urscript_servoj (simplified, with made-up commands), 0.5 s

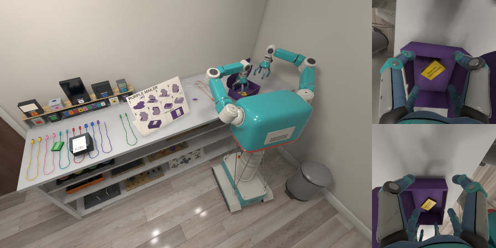R joints 99 65 -72 87 -70 96 67, 511 -262 153, -4 11 -99, -93 36 8, 94, tips 0 -55 123, 53 0 124, 0 52 124, -53 0 123. L joints 107 27 -75 87 102 -85 -21, 439 -33 104, 4 -8 -100, 25 97 -7, 94, tips 0 54 123, 53 0 123, 0 -54 123, -53 0 123. Torso joints 299. Base. Camera -615 736 973, 66 -19 -73, -28 -96 0
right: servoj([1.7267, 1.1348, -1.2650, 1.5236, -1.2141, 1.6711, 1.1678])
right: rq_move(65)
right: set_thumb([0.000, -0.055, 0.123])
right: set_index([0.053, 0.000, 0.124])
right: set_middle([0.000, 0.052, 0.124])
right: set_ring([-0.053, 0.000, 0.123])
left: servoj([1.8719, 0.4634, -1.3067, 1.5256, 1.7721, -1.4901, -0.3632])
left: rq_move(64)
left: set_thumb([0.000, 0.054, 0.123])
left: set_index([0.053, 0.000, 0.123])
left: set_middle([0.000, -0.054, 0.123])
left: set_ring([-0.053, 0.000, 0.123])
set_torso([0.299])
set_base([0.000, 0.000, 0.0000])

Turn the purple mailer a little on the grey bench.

right: servoj([1.6031, 1.0996, -1.2520, 1.3582, -1.1666, 1.6044, 1.0051])
right: set_thumb([0.000, -0.053, 0.123])
right: set_index([0.054, 0.000, 0.124])
right: set_middle([0.000, 0.054, 0.123])
right: set_ring([-0.054, 0.000, 0.123])
left: servoj([1.6512, 0.8306, -1.2825, 2.0600, 1.5586, -1.2214, -0.3446])
left: rq_move(65)
left: set_thumb([0.000, 0.055, 0.123])
left: set_index([0.054, 0.000, 0.123])
set_base([0.000, 0.000, 0.0002])
